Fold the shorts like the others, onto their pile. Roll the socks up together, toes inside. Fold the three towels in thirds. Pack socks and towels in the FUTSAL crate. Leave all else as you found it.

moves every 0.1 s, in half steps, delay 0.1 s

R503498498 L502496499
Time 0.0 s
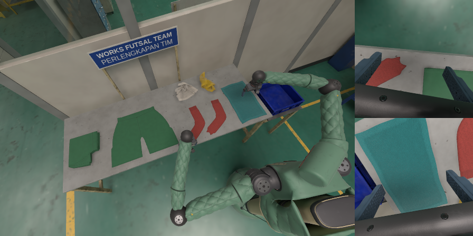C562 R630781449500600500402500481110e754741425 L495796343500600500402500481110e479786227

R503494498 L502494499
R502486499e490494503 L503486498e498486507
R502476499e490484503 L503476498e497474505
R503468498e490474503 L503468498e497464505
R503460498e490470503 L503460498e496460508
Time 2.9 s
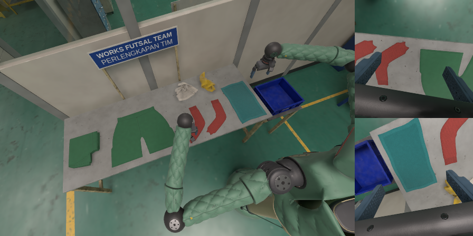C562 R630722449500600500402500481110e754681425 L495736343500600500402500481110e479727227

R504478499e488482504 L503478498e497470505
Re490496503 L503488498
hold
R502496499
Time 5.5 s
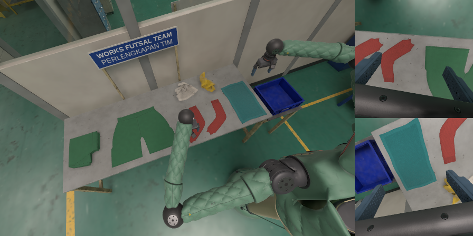C562 R630719449500600500402500481110e754678425 L499735349504600501401504484110e477727233

L512500511502502499500e493498521
L512500511502502499500e493498521
L510496512502502499500e492496519
L512498511502502499500e493496523
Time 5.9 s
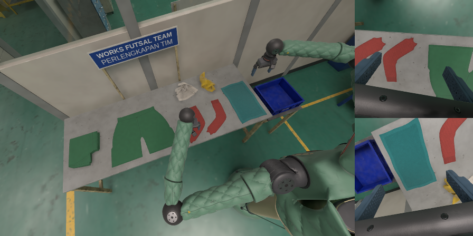C562 R630719449500600500402500481110e754678425 L500736352504600502401505485110e476728235

L513498513502502499500e493498523
L513498513502502499500e493494523
L513498513502504499500e493494523
L514498514e492494522
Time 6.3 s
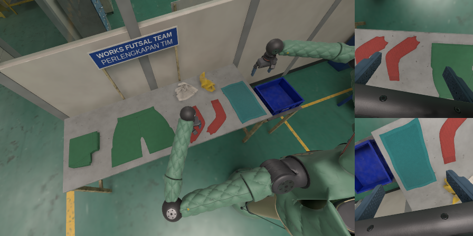C562 R630719449500600500402500481110e754678425 L502736355506600503401506487110e476729239

L514496514502502499500e493492526
L513496513502502499500e493494523
L513494513503504500500e493492521
L514494514e493490523
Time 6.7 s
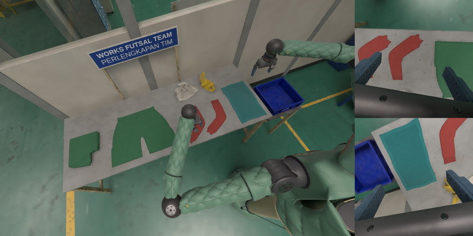C562 R630719449500600500402500481110e754678425 L505736358506600504401506489110e475730243

L514496514502502499500e493488523
L514496514502502499500e493488523
L514494514502502499500e493486523
L514492514503504500500e493484521
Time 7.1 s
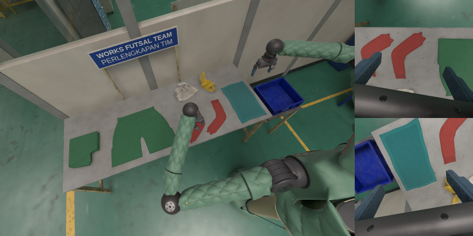C562 R630719449500600500402500481110e754678425 L507736362507600505401507491110e474730247

L514492514e493484523
L513494513500502500500e493484526
L513492513500502500500e493482526
L513492513e493478521
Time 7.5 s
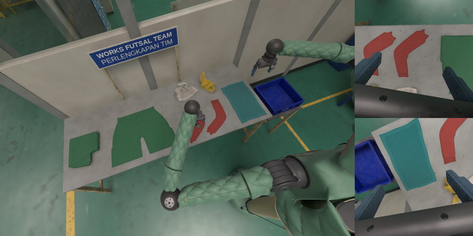C562 R630719449500600500402500481110e754678425 L509735365507600505400507493110e473729251

L513492513501502502500e493476521
L512492511501504502500e494476518
L512492511e494476518
L512490511e494472518
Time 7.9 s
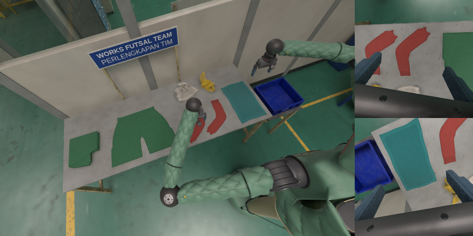C562 R630719449500600500402500481110e754678425 L511734369506600505400506495110e472727255

L510490510501502502500e494472515
L510488510e494470515
L510490510e493470511
L509492508501500502500e494470512
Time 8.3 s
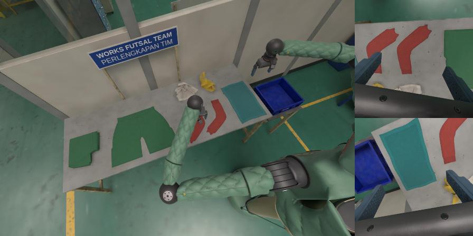C562 R630719449500600500402500481110e754678425 L513733372505600506400506496110e471725258

L508490507e495472509
L508488504501502502500e496466508
L507490502501502502500e497468510
L504492502e497476510
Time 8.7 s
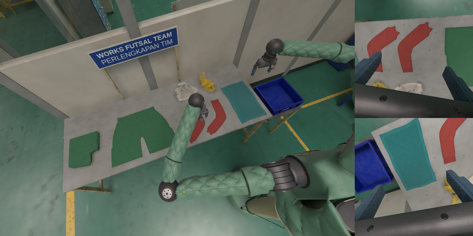C562 R630719449500600500402500481110e754678425 L514731374504600506400504497110e471722260

L504490502501500502500e497474510
L504488502e497474505
L503490500501500504500e497480510
L502490499e497500512
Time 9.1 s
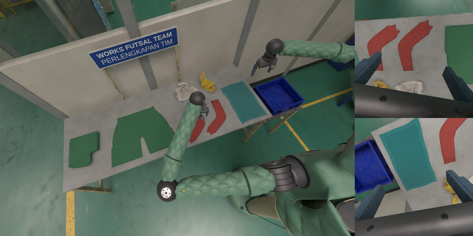C562 R630719449500600500402500481110e754678425 L514730375503600506400503497110e470714260

L502488499501498502500e498514517
L500490500501498502500e499516521
L500492500e499514521
L500490500e498514520
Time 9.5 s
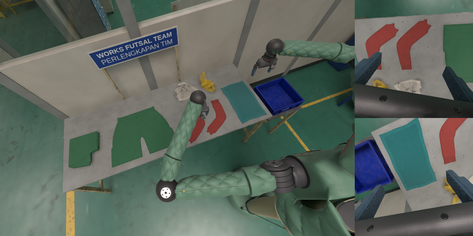C562 R630719449500600500402500481110e754678425 L514728376501600507400501496110e470711260

L500490500501498502500e498516520
L499490498e498514517
L499490498501498502500e497506515
L498492497501498502500e500508513
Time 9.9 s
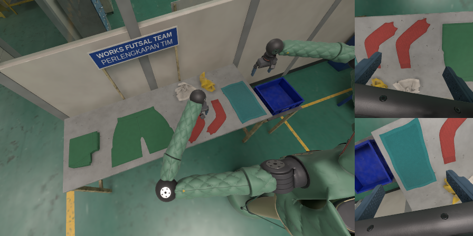C562 R630719449500600500402500481110e754678425 L513727377500600507400501495110e470709260

L498490497501498502500e496508514
L498492497500498503500e497510515
L499490498e497508515
L498492497501498502500
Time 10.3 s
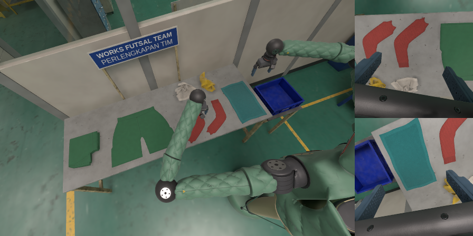C562 R630719449500600500402500481110e754678425 L512726377499600507400499493110e470708259

L496494495
L496492495501498502500
L496492495501496502500
L496492495
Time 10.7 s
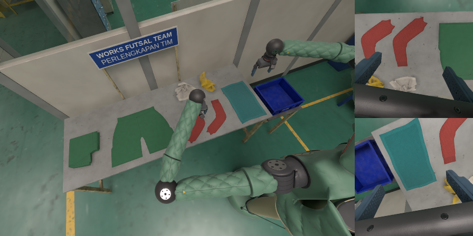C562 R630719449500600500402500481110e754678425 L511725376498600508400498491110e470706258

L496494495500498500500
L496494495500498500500
L496494495500496500500
L496494495
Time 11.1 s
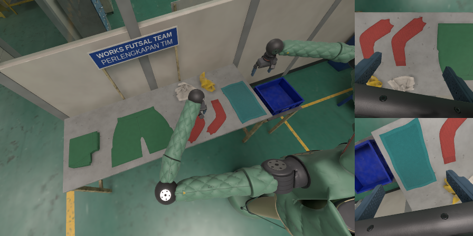C562 R630719449500600500402500481110e754678425 L509724376498600508401498489110e470705257

L495494494501498502500
L495496494503498500500
L498496494502496499500
L498494494
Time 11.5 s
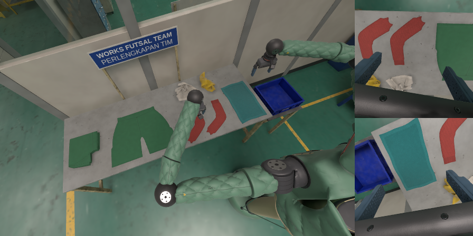C562 R630719449500600500402500481110e754678425 L508724375498600509401499487110e471703254

L496494495501498502500e497520512
L496496495501498502500e499518511
L496496495500498500500e499516511
L496496495500498500500e497512510
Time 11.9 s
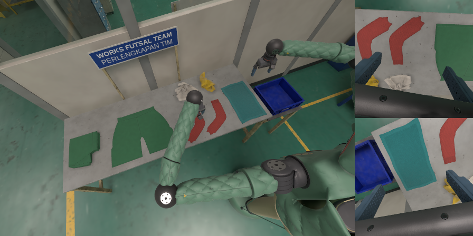C562 R630719449500600500402500481110e754678425 L507724375497600509401499486110e471703253

L498498494500498500500e496510508
L499496493502498499500e496512508
L498494494502498499500e496512508
Le496514511
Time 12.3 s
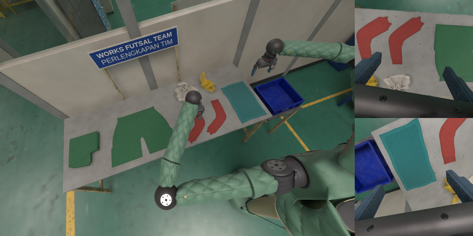C562 R630719449500600500402500481110e754679425 L506724374498600509401499484110e471702252

L499496496500498500500e496512514
L499498496e496512511
L499498496501498502500e496512511
L499496496e496512511
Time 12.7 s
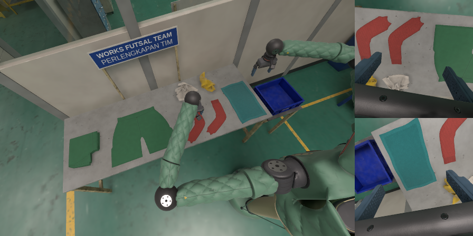C562 R630719449500600500402500481110e754679425 L505724373498600510401499483110e472702251

L499496496500498500500e496514511
Le497512512
L500498497e496510511
L502498496502500499500
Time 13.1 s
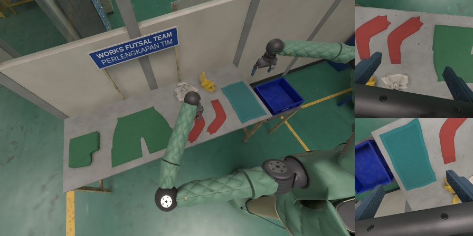C562 R630719449500600500402500481110e754679425 L504724373498600510402500482110e472702250

L502496496
Re488506507 L502496496e495528519
hold
hold
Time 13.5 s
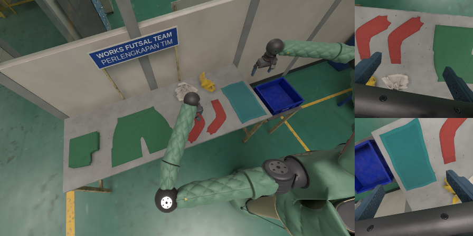C562 R630719449500600500402500481110e754679425 L504724373499599510402500482110e472703250

L502494499
hold
L503496498
L503498498500498500500
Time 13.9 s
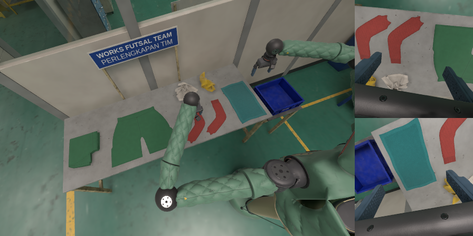C562 R630719449500600500402500481110e754679425 L504724373498599510402500482110e471705250

L503496498
hold
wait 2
L505494496
hold
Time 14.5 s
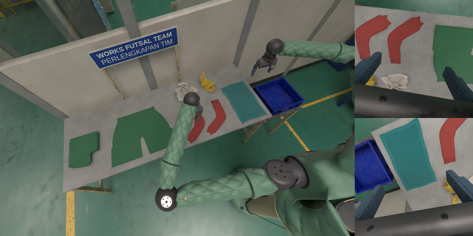C562 R630719449500600500402500481110e754679425 L504724373498599510402500481110e472705250

L505494496
hold
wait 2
B500501500
B500503500
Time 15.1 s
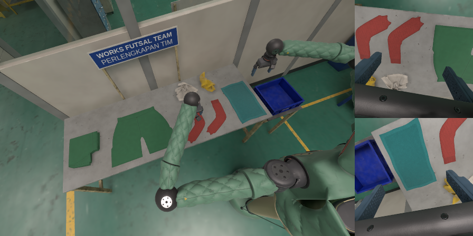C562 R630719449500600500402500481110e754679425 L504724373498599510402500481110e471705250

L503496498 B500506501
B501509501
B501511501
B501514501
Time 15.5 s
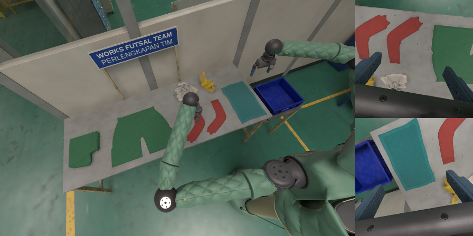C562 R627719448500600500402500481110e750679425 L501723372498599510402500481110e468705249

B501517501
B501520502
B501521502
B501523502
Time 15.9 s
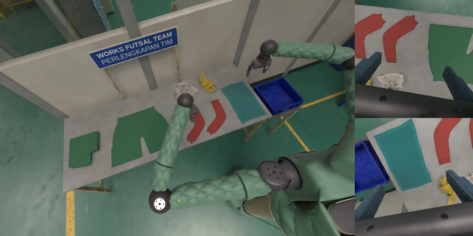C562 R619719447500600500402500480110e741679424 L493724370498599510402500481110e460705247

B501527502
B501530503
B501531503
B502533503
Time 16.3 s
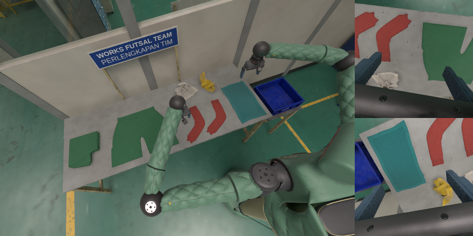C562 R606719445500600500402500480110e728679423 L481724367498599510402500480110e449705244

B502536503
B502539504
B502540504
B502542504
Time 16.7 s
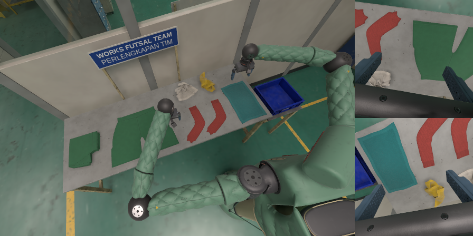C562 R589719443500600500402500478110e711679421 L465724363498599510402500479110e433705239

B502543503
B502544504
B502546504
B502549504
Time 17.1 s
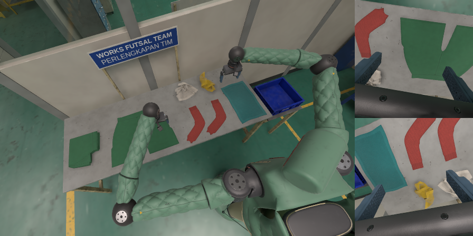C562 R569719439500600500403500477110e691679419 L446724358498599510402500478110e415705234

B503549504
B503549505
B502552505
B502553504
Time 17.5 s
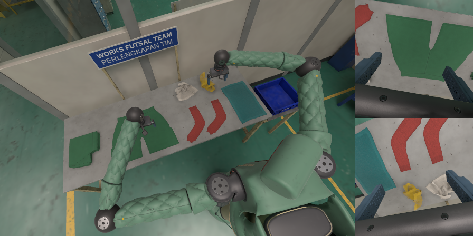C562 R546719435500600500403500476110e668679416 L424724352498599510403500477110e394705227

B503554505
B503554505
B502554505
B502554505
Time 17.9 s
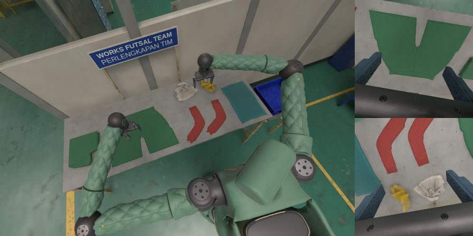C562 R521719429500600500403500475110e643679413 L400724345498599510403501475110e372705220

B503555505
B503555505
B502556505
B502554505
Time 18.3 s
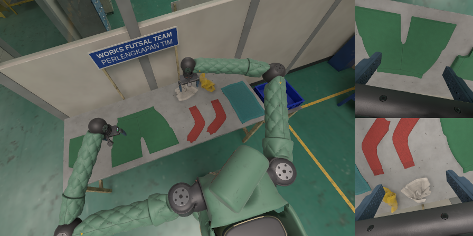C562 R496719424500600500404500473110e618679409 L376723338498599510403500474110e350705212

B503553505
B503554505
B503553504
B502552504
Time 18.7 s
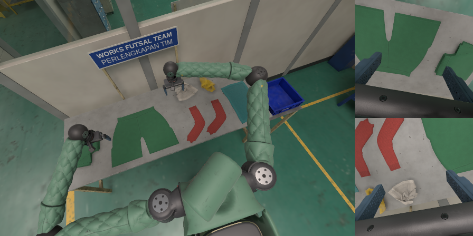C562 R471719418500600500404500472110e594679405 L352724330498599510404500473110e328705205

B502552505
B502550505
B503550505
B503548504
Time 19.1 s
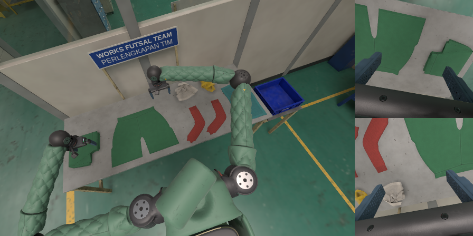C562 R447719412500600500404500471110e570679401 L330723323497599510404500471110e307705197

B502546504
B502545504
B502545504
B502542504
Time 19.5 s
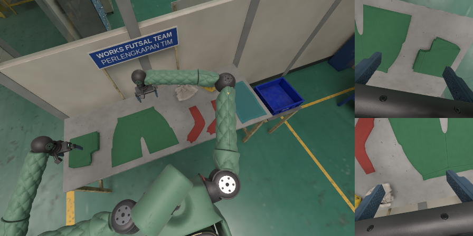C562 R426719407500600500405500470110e549679397 L310724316497599510405500470110e289705190

B502540503
B502538503
B502537503
B502534503
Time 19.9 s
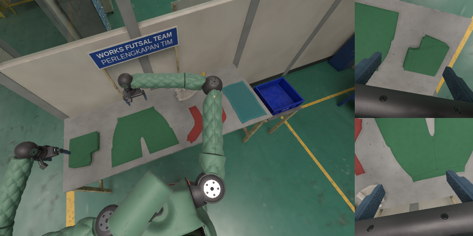C562 R408719401500600500405500469110e532679393 L292724310497599510405500469110e273705184

B501532503
B501530503
B501528503
B502525502
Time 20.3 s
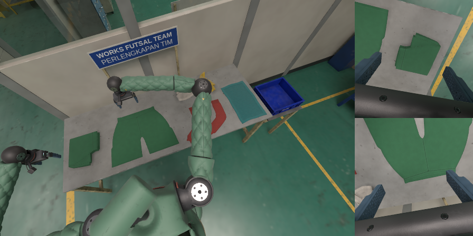C562 R393719397500600500405500468110e518679390 L279724305497599510405500468110e261705178

B501522502
B501521502
B501518501
B501515501
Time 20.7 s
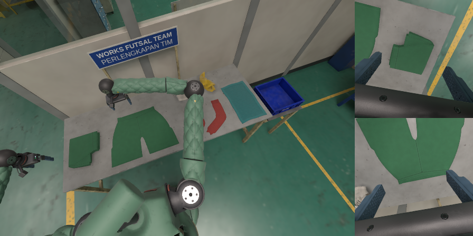C562 R383719394500600500406500467110e509679388 L269724301497599510405500468110e253705175

B501512501
B500510501
B500507501
B500504500
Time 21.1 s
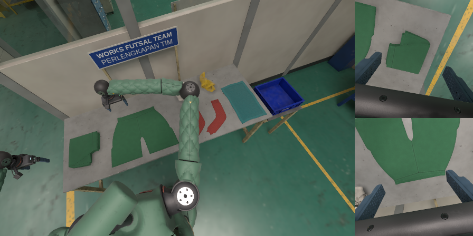C562 R378719393500600500406500467110e504679387 L264724299497599510405500468110e249705173

hold
hold
hold
hold
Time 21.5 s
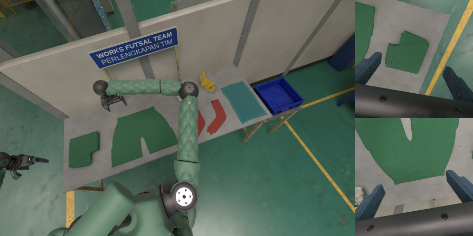C562 R378719393500600500406500467110e504679387 L264724299497599510405500468110e249705173

hold
hold
R502498496
R499500493497502502500
